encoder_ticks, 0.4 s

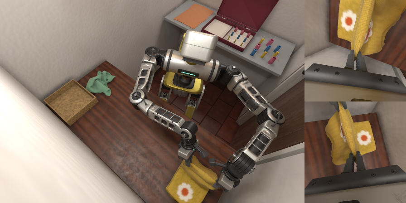R joints 85 0 -75 73 63 -79 3, 543 113 1004, 42 28 -86, 86 -42 28, 8. L joints 94 43 -86 76 -94 79 -79, 598 250 1005, 32 -9 -94, -87 37 -33, 8. Torso joints 388. Base. Camera 731 -43 1811, -49 -12 -86, -29 96 3
3017,2053,1199,2882,2762,1151,2081,8,3123,2533,1073,2908,974,2950,1148,8,388,0,0,2048

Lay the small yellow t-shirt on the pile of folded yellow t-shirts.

2983,2061,1176,2835,2717,1216,2047,8,3075,2493,1069,2854,934,2853,1141,4,388,0,0,2048
